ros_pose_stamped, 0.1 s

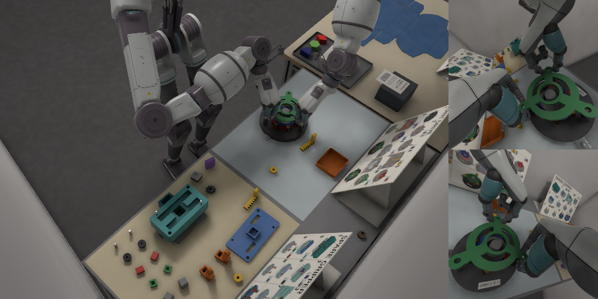R 497 8 942, 1 0 -100, 92 -40 1, 9, tips 21 37 153, 23 77 155, 9 56 79. L 605 90 943, -2 -2 -100, -11 99 -2, 9, tips 21 -38 153, 23 -79 155, 9 -56 79. Base. Camera 1150 -829 2249, -40 38 -83, 66 75 3
right_pose: {position: {x: 0.4966, y: 0.0079, z: 0.9423}, orientation: {x: 0.836, y: 0.549, z: 0.004, w: 0.001}}
right_gripper: {position: 0.0093}
right_thumb: {thumb_x: 0.0214, thumb_y: 0.0369, thumb_z: 0.1529}
right_index: {index_x: 0.0235, index_y: 0.0772, index_z: 0.1546}
right_middle: {middle_x: 0.0088, middle_y: 0.0560, middle_z: 0.0787}
left_pose: {position: {x: 0.6047, y: 0.0905, z: 0.9431}, orientation: {x: 0.057, y: -0.998, z: 0.008, w: 0.009}}
left_gripper: {position: 0.0087}
left_thumb: {thumb_x: 0.0215, thumb_y: -0.0381, thumb_z: 0.1529}
left_index: {index_x: 0.0233, index_y: -0.0786, index_z: 0.1545}
left_middle: {middle_x: 0.0087, middle_y: -0.0558, middle_z: 0.0785}
base: {forward: 0.0000, left: 0.0000, turn_left: 0.000}

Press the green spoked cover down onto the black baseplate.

right_pose: {position: {x: 0.4970, y: 0.0069, z: 0.9420}, orientation: {x: 0.836, y: 0.548, z: 0.005, w: -0.014}}
right_gripper: {position: 0.0000}
right_thumb: {thumb_x: 0.0224, thumb_y: 0.0464, thumb_z: 0.1509}
right_index: {index_x: 0.0245, index_y: 0.0692, index_z: 0.1526}
right_middle: {middle_x: 0.0088, middle_y: 0.0553, middle_z: 0.0790}
left_pose: {position: {x: 0.6049, y: 0.0900, z: 0.9438}, orientation: {x: 0.060, y: -0.998, z: -0.007, w: 0.019}}
left_gripper: {position: 0.0000}
left_thumb: {thumb_x: 0.0230, thumb_y: -0.0491, thumb_z: 0.1504}
left_index: {index_x: 0.0248, index_y: -0.0686, index_z: 0.1520}
left_middle: {middle_x: 0.0087, middle_y: -0.0558, middle_z: 0.0784}
base: {forward: 0.0001, left: 0.0000, turn_left: 0.000}
